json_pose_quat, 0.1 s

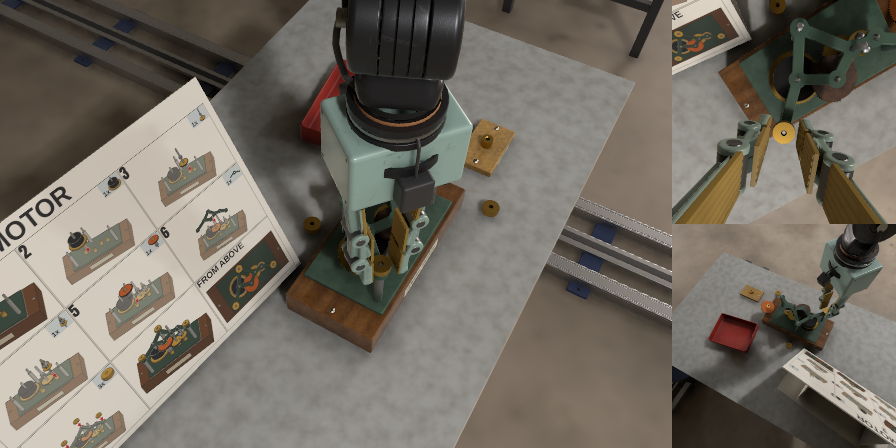R 898 393 144, 0 0 -100, -78 63 0, 32. Camera 1309 573 834, -50 -30 -81, -51 86 0
{"arm": {"position": [0.898, 0.393, 0.144], "rotation": [0.002, 0.432, -0.902, -0.001], "gripper": 0.032}}

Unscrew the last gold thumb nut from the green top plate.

{"arm": {"rotation": [0.002, 0.414, -0.910, -0.001], "gripper": 0.021}}
